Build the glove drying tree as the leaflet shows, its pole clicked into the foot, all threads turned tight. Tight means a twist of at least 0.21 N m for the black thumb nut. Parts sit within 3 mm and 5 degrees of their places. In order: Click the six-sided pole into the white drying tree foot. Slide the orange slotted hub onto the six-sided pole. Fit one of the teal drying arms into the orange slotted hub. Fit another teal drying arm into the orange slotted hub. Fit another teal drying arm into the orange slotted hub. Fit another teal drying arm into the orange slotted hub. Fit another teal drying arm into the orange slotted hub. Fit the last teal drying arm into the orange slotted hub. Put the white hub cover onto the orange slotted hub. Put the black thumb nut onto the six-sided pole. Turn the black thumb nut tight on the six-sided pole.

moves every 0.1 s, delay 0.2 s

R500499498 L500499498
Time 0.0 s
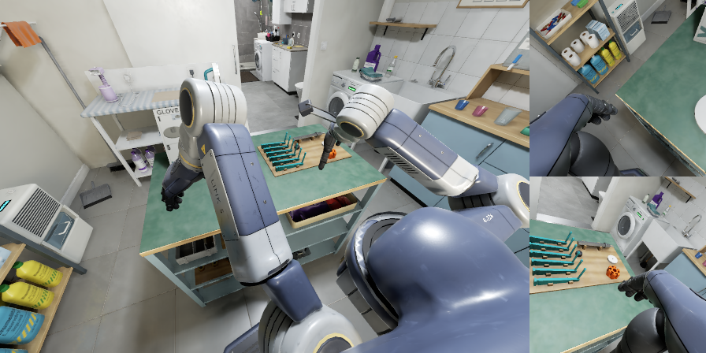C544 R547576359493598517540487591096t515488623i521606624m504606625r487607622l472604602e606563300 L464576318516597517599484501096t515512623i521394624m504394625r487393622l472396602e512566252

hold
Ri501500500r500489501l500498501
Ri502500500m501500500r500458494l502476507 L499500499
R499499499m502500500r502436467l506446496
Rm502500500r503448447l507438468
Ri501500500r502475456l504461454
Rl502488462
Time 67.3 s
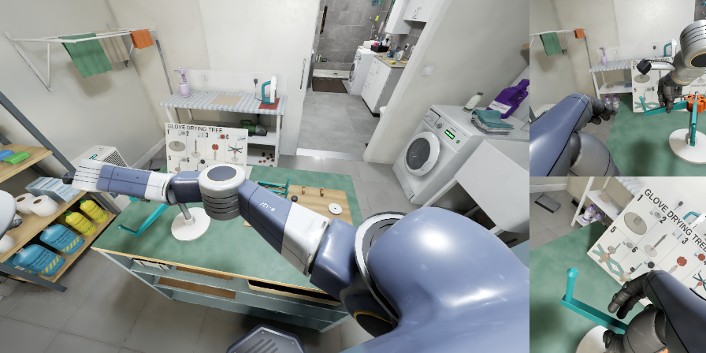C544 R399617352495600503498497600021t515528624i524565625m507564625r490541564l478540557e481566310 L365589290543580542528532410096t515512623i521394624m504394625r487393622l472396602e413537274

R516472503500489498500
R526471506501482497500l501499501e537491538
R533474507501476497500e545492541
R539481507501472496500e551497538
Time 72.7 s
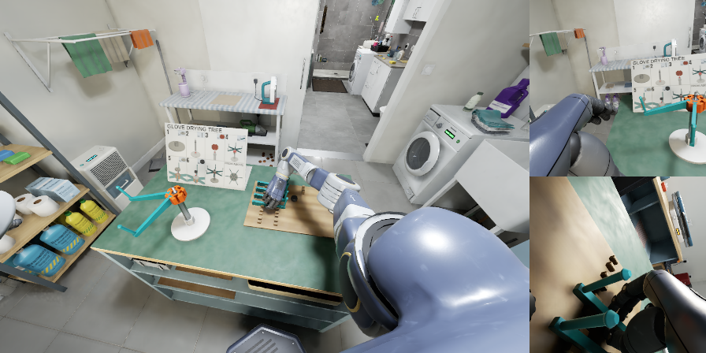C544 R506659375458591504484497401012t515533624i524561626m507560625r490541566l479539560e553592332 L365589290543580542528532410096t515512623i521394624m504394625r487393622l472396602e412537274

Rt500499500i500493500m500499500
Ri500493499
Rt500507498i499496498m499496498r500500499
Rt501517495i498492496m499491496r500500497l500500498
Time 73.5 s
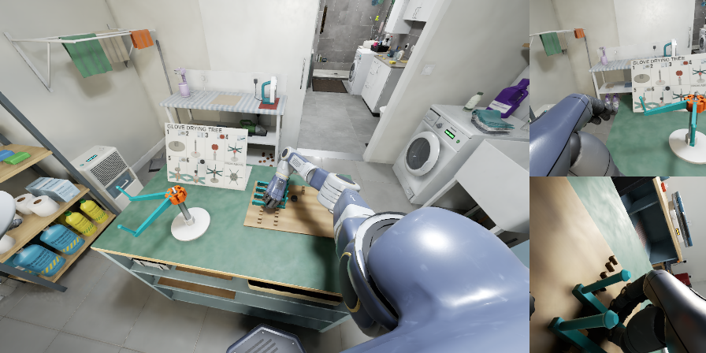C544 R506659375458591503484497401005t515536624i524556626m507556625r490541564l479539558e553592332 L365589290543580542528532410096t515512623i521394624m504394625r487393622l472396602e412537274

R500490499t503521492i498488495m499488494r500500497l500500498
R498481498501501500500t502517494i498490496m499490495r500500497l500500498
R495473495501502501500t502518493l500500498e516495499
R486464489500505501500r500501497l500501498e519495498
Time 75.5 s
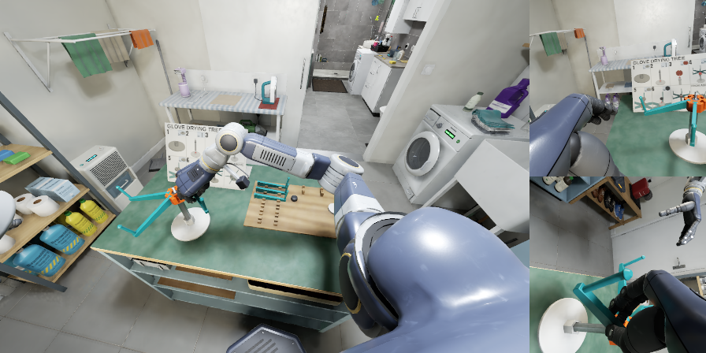C544 R444603338472590533422499437004t515536624i524555625m506556625r490543556l478541551e552579337 L365588290543580542528532410096t515512623i521394624m504394625r487393622l472396602e412537274

R490508493500504500500
Rt502522492i497489496m500488494
Rt501517494i498491496m500490495
R502500500
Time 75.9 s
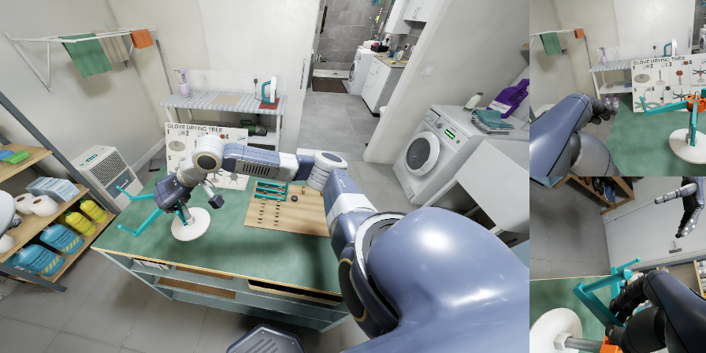C544 R435606332476590536416499446004t515536624i524555625m506556625r490543556l478541551e542577338 L365588290543580542528532410096t515512623i521394624m504394625r487393622l472396602e412537274

Rt501518494i498491497
Ri498492497
hold
hold
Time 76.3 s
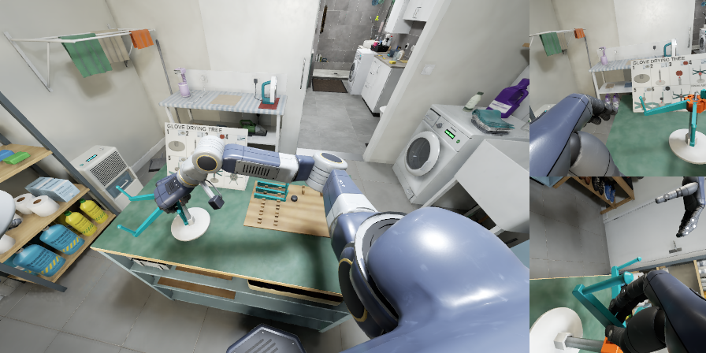C544 R435606332476590536416499446005t515535624i524555625m507555625r490543556l478541551e542578338 L365588290543580542528532410096t515512623i521394624m504394625r487393622l472396602e412537274

R502500500
hold
hold
hold
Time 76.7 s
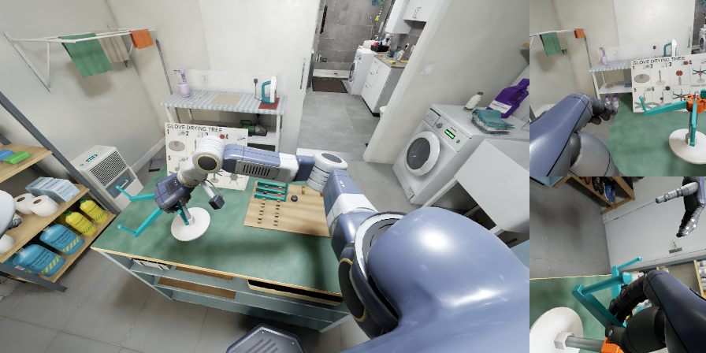C544 R435606332476590536416499446005t515535624i524555625m507555625r490543556l478541551e542578338 L365588290543580542528532410096t515512623i521394624m504394625r487393622l472396602e412537274

R500503498501501499500
R499506497501502499500t502519493
R499507498501502499500
R500506499
R501505499
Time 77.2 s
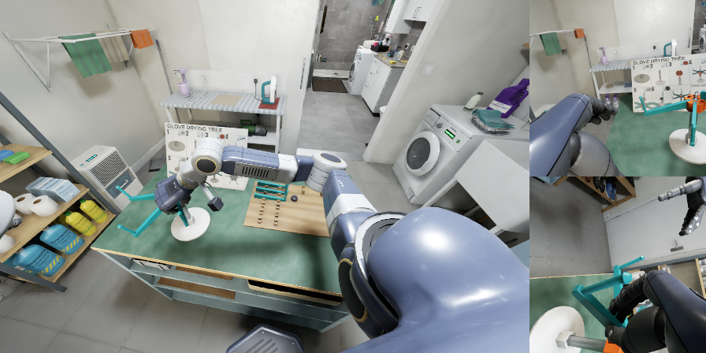C544 R435608332478590537415501447005t515535624i524555625m507555625r490543556l478541551e542578338 L365588290543580542528532410096t515512623i521394624m504394625r487393622l472396602e412537274

R502504499
hold
R501501499
hold
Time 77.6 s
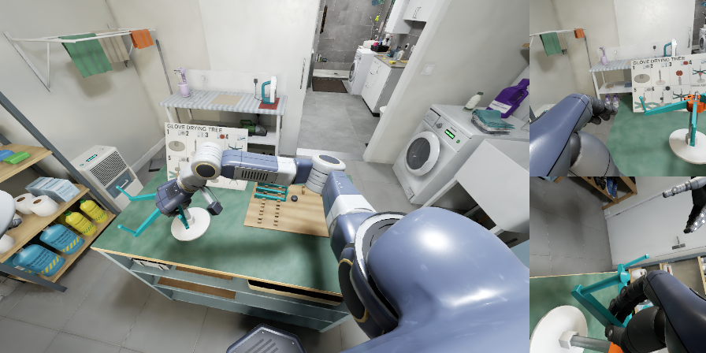C544 R435610332479590538415501448005t515536624i524555625m507555625r490543556l478541551e542579338 L365588290543580542528532410096t515512623i521394624m504394625r487393622l472396602e412537274

hold
R501501500500500499500
R501503500499500499500
R500507500498501499500
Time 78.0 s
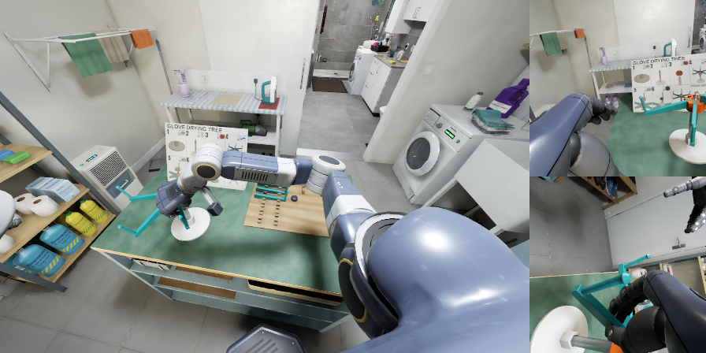C544 R435611332479590538415501448005t515536624i524555625m507555625r490543556l478541551e542580338 L365588290543580542528532410096t515512623i521394624m504394625r487393622l472396602e412537274

R500509500498501498500e498500500
R501509500
R501507500499500499500
R501504500
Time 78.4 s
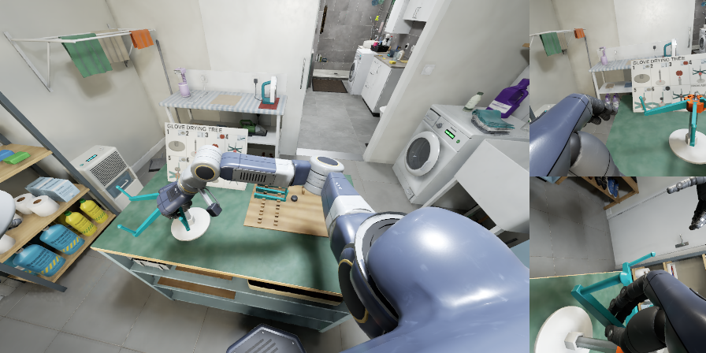C544 R435614332481592536414502449005t515536624i524555625m507555625r490543556l478541551e541580338 L365588290543580542528532410096t515512623i521394624m504394625r487393622l472396602e412537274

Ri498493498
hold
hold
R501497500
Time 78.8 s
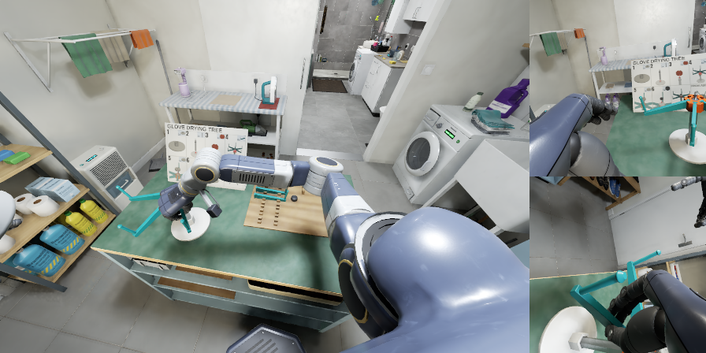C544 R435616332482592535414503449005t515536624i523555626m507555625r490543556l478541551e540581338 L365589290543580542528532410096t515512623i521394624m504394625r487393622l472396602e412537274

R501495500
R501491500
R501488499t502521492i499492497
R501487499t502523491i498491496m498488494
R501484499t502525489i498489495m498486492
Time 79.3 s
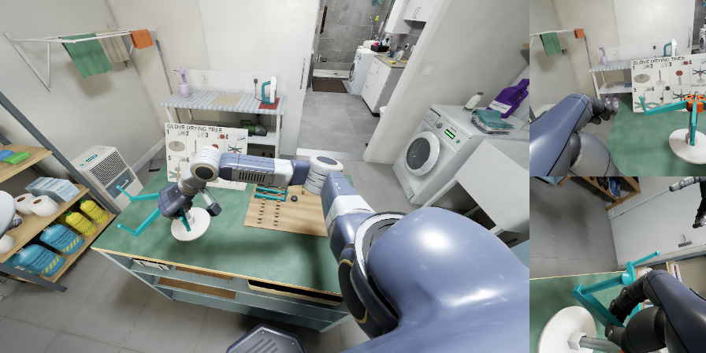C544 R435614332482592535414503449005t515536624i523555626m507556625r490543556l478541551e540580338 L365589290543580542528532410096t515512623i521394624m504394625r487393622l472396602e412537274

R502482497t503526489
R502481495i498488495
R502482494m499485492
R502484494
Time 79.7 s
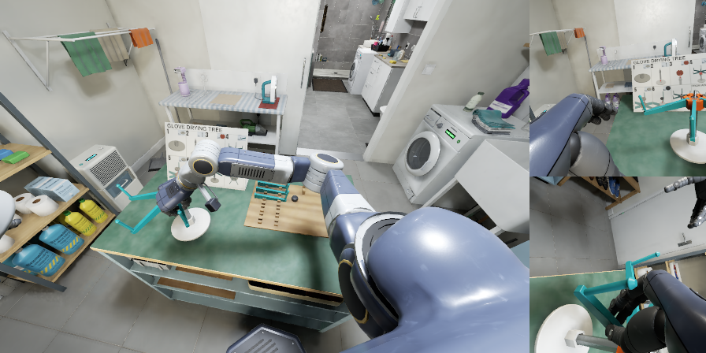C544 R435611332483592534414503449005t515536624i524556626m506556626r490543556l478541551e541578337 L365589289543580542528532410096t515512623i521394624m504394625r487393622l472396602e413537273

R502483495
hold
hold
R501505500t502513494i497489496m502497499
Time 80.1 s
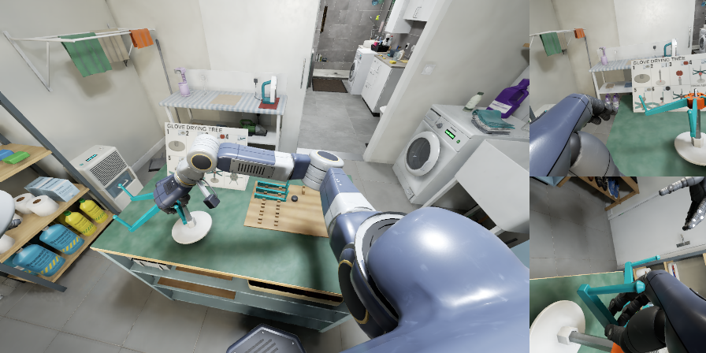C544 R435606332482592534414503449003t516536624i525556626m502554625r490543556l478541551e540576338 L365588289543580542528532410096t515512623i521394624m504394625r487393622l472396602e413537273

Rt502513494
Rt499494504i500497501m502505505r500498510l501498509
R501500499i500497500
Rt498495502i499497499m500504503l500498507
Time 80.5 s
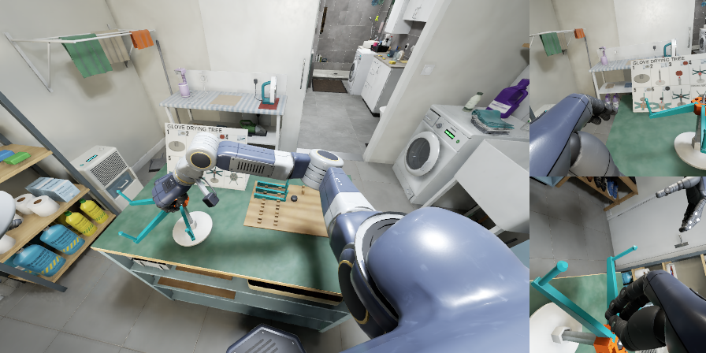C544 R435606333482592535414503449000t517548621i524553625m506546621r490543556l478541551e539576339 L365589290543580542528532410096t515512623i521394624m504394625r487393622l472396602e412537274

R502499498t499507497i497491497m500499499r500500501l500500501e500496501
R502499498t499501499i498495498m500501500r500500497l501500497
Rt499500500m500502501
Ri499495498r500500497
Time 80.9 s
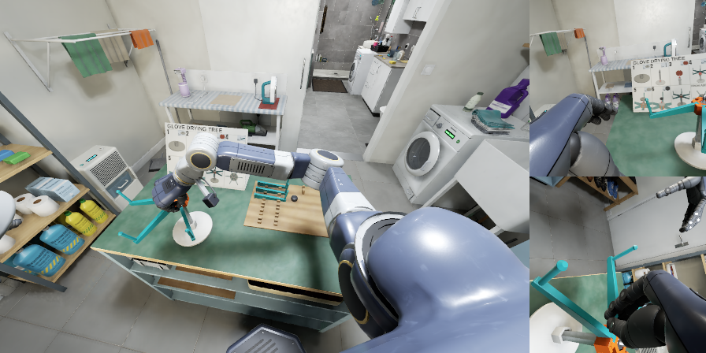C544 R435606332482592535414503449000t517546623i524553626m506546623r490541565l479539559e539575339 L365589289543580542528532410096t515512623i521394624m504394625r487393622l472396602e412537274

R502499500500501500500t499499500i499496499m500503502l500500498
R506499503500505500500t499495500i500500499m500507502r500500499l500500499
R512499507499510500500t499488501i501510501m500513502r500500502l500500502
R522500515498519500500t498483502i500512500m500518503l500499502
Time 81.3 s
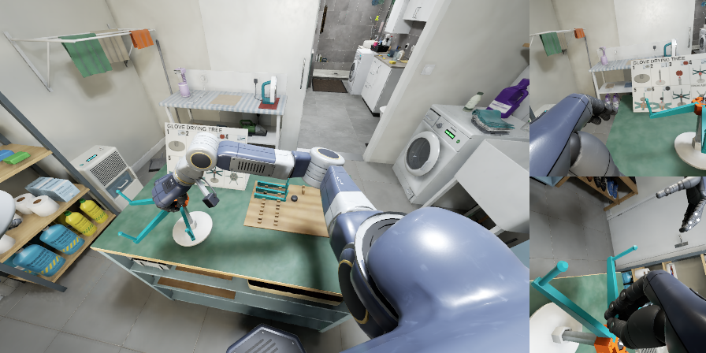C544 R435606332482592535414503449000t517545623i524553626m506546623r490540562l479539556e540575339 L365588290543580542528532410096t515512623i521394624m504394625r487393622l472396602e412537274

R530500521498527500500t499486501i500512500m500514501l500500502
R534499525498531501500i499505499r500500502l500500502e525497498
R536499526498532501500r500500502e523497497
R536499526498533501500t500500501m501500500r500500502e520498497
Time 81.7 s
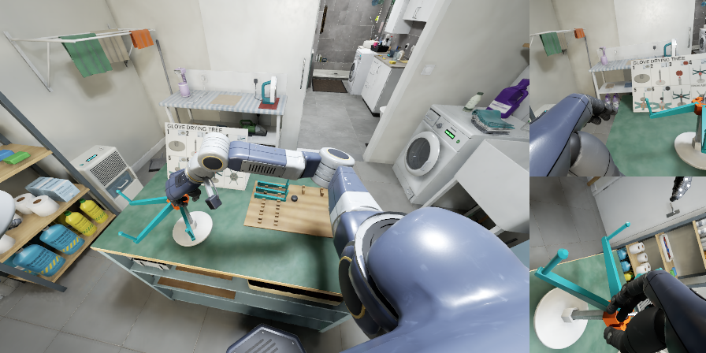C544 R444606339492593536403502474018t515531624i524564626m506563626r490540563l479539558e547575339 L365588290543580542528532410096t515512623i521394624m504394625r487393622l472396602e412537274

R535500526498534501500e515500497
R535500527498533501500e513500497
R536501527498533501500t500501500e512500497
R536507527498533501500e510502497
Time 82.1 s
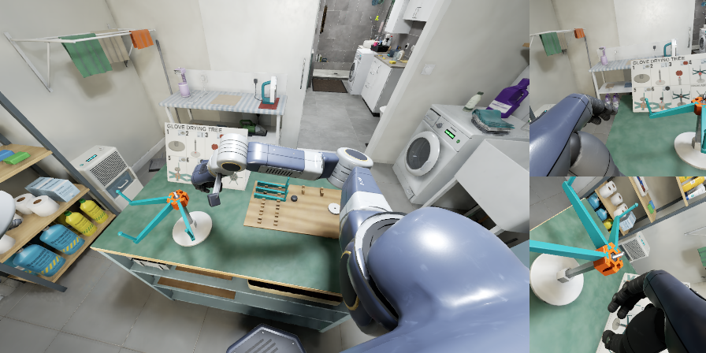C544 R460606351508594533403500524022t515528625i524565626m506565625r490540566l479539559e557574337 L365588290543580542528532410096t515512623i521394624m504394625r487393622l472396602e412537274

R536516526498533502500
R535529526499532502500
R534540526500531502500
R534545525500531502500e505523490
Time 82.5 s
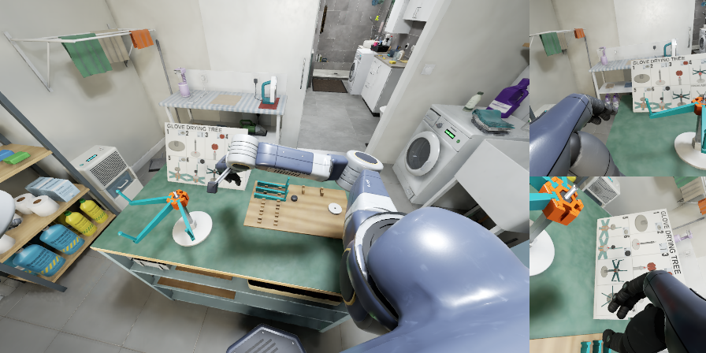C544 R476609362519595523427499568021t515529625i524565626m507565625r490540566l479539559e563576335 L365588290543580542528532410096t515512623i521394624m504394625r487393622l472396602e412537274

R535546525500531501500e502521491
R535546525500531501500e499523491
R534546524501531502500e496523491
R531545523501529502500e493521492
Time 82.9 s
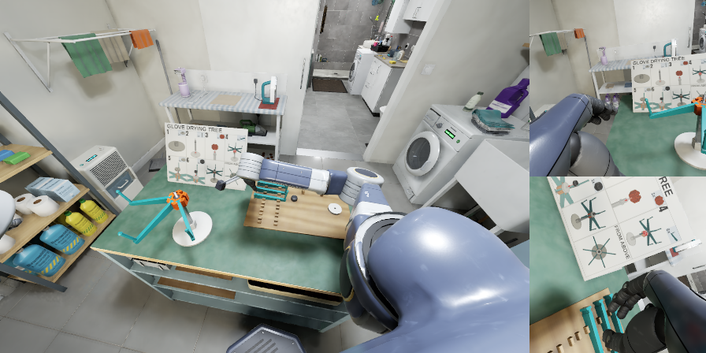C544 R491628374525596511466498594021t515529625i524565626m507565625r490540566l479539559e566587331 L365588290543580542528532410096t515512623i521394624m504394625r487393622l472396602e412537274

R527541519501524501500e491518493
R517531511501515501500e492512495
R508519505501507500500
R503508501
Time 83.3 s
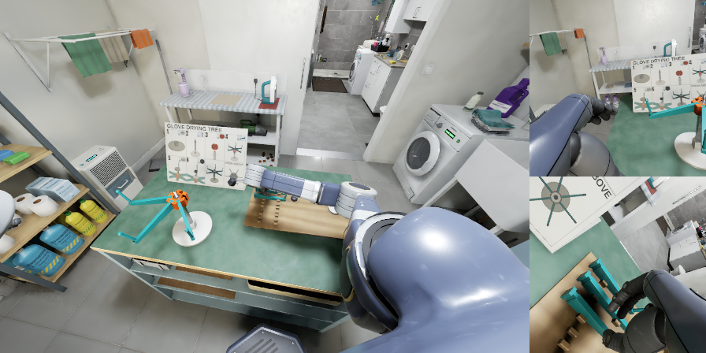C544 R505648384525597501509497600021t515529625i524565626m507565625r490540566l479539559e564596327 L365588290543580542528532410096t515512623i521394624m504394625r487393622l472396602e412537274

hold
hold
hold
hold
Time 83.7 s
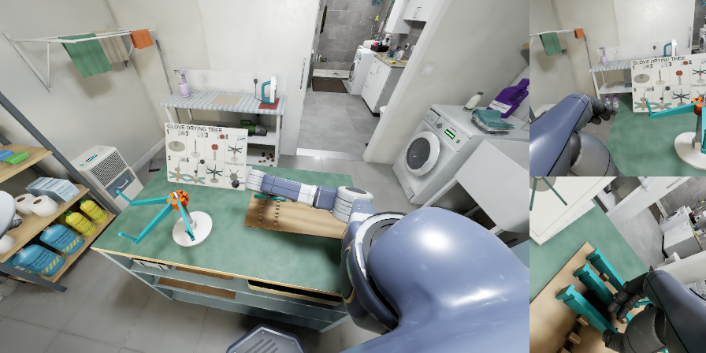C544 R507654385525597500515496599021t515529625i524565626m507565625r490540566l479539559e563598326 L365589289543580542528532410096t515512623i521394624m504394625r487393622l472396602e412537274

hold
R499499500
hold
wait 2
R501502499
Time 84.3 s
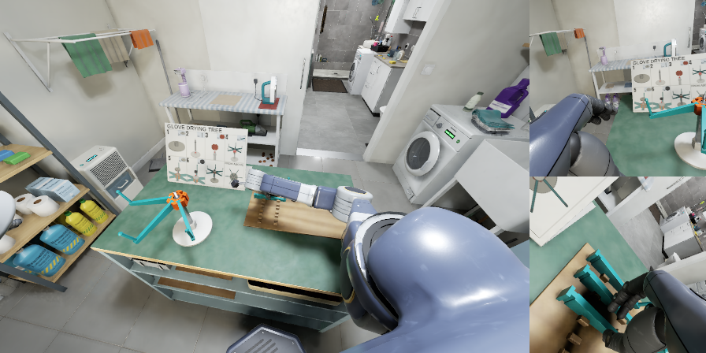C544 R507654385525597500515496599021t515529625i524565626m507565625r490540566l479539559e562598326 L365589290543580542528532410096t515512623i521394624m504394625r487393622l472396602e412537274

R502505499
R502508498501501500500
R502510498
R501509499
R500507499
